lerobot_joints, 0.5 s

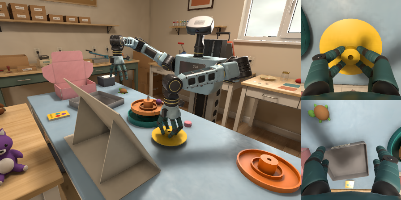R joints 139 53 -126 91 -63 95 120, 482 -310 171, 0 0 -100, 0 100 0, 112, tips 19 -66 131, 19 66 131, -19 66 131, -19 -66 131. L joints 111 31 -121 70 -66 80 123, 575 220 36, -1 0 -100, -2 100 0, 24, tips 19 20 130, 19 -20 131, -19 -18 130, -19 18 130. Torso joints 540. Base. Camera 1081 628 438, -64 -67 -37, -73 68 2
{"right_j1.pos": 138.5, "right_j2.pos": 52.7, "right_j3.pos": -126.1, "right_j4.pos": 90.9, "right_j5.pos": -62.9, "right_j6.pos": 94.7, "right_j7.pos": 120.2, "right_grip.pos": 100, "right_thumb_x.pos": 18.6, "right_thumb_y.pos": -65.9, "right_thumb_z.pos": 131.1, "right_index_x.pos": 18.6, "right_index_y.pos": 65.8, "right_index_z.pos": 131.2, "right_middle_x.pos": -18.6, "right_middle_y.pos": 65.8, "right_middle_z.pos": 131.2, "right_ring_x.pos": -18.6, "right_ring_y.pos": -65.7, "right_ring_z.pos": 131.2, "left_j1.pos": 111.4, "left_j2.pos": 31.1, "left_j3.pos": -120.6, "left_j4.pos": 70.4, "left_j5.pos": -65.9, "left_j6.pos": 79.6, "left_j7.pos": 123.3, "left_grip.pos": 22, "left_thumb_x.pos": 19.1, "left_thumb_y.pos": 20.2, "left_thumb_z.pos": 130.5, "left_index_x.pos": 18.6, "left_index_y.pos": -20.4, "left_index_z.pos": 130.7, "left_middle_x.pos": -18.6, "left_middle_y.pos": -17.8, "left_middle_z.pos": 130.4, "left_ring_x.pos": -18.6, "left_ring_y.pos": 18.1, "left_ring_z.pos": 130.2, "t1.pos": 539.6, "forward.pos": 0.0, "left.pos": 0.0, "turn_left.pos": 0.0}

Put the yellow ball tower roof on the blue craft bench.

{"right_j1.pos": 138.5, "right_j2.pos": 52.6, "right_j3.pos": -126.1, "right_j4.pos": 90.9, "right_j5.pos": -62.9, "right_j6.pos": 94.7, "right_j7.pos": 120.2, "right_grip.pos": 100, "right_thumb_x.pos": 18.6, "right_thumb_y.pos": -65.8, "right_thumb_z.pos": 131.2, "right_index_x.pos": 18.6, "right_index_y.pos": 65.7, "right_index_z.pos": 131.2, "right_middle_x.pos": -18.6, "right_middle_y.pos": 65.7, "right_middle_z.pos": 131.2, "right_ring_x.pos": -18.6, "right_ring_y.pos": -65.7, "right_ring_z.pos": 131.2, "left_j1.pos": 109.8, "left_j2.pos": 31.3, "left_j3.pos": -121.1, "left_j4.pos": 70.9, "left_j5.pos": -66.8, "left_j6.pos": 77.5, "left_j7.pos": 123.6, "left_grip.pos": 29, "left_thumb_x.pos": 19.3, "left_thumb_y.pos": 24.9, "left_thumb_z.pos": 130.6, "left_index_x.pos": 18.6, "left_index_y.pos": -25.2, "left_index_z.pos": 131.0, "left_middle_x.pos": -18.6, "left_middle_y.pos": -22.7, "left_middle_z.pos": 130.8, "left_ring_x.pos": -18.6, "left_ring_y.pos": 22.8, "left_ring_z.pos": 130.5, "t1.pos": 539.6, "forward.pos": -0.1, "left.pos": 0.1, "turn_left.pos": 0.0}
